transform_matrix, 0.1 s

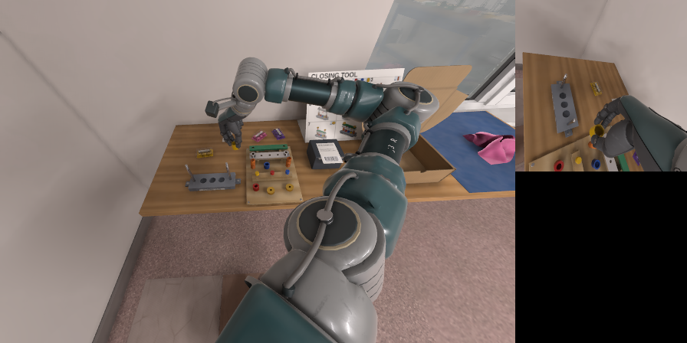R 404 -389 196, -14 3 -99, 98 -14 -15, 17, tips 16 31 124, 24 62 125, 6 63 125, -10 42 56, -22 42 51. Base. Head -54 50. Camera 81 -91 570, 39 -50 -77, -80 -59 -2
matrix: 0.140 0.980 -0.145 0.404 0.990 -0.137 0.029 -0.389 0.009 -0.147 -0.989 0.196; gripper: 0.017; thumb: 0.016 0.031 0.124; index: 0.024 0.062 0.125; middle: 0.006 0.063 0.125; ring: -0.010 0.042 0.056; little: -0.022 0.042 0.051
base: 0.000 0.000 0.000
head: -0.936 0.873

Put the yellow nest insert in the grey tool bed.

matrix: 0.125 0.976 -0.181 0.433 0.992 -0.122 0.028 -0.351 0.005 -0.183 -0.983 0.180; gripper: 0.002; thumb: 0.017 0.045 0.120; index: 0.023 0.055 0.123; middle: 0.006 0.057 0.123; little: -0.021 0.041 0.052
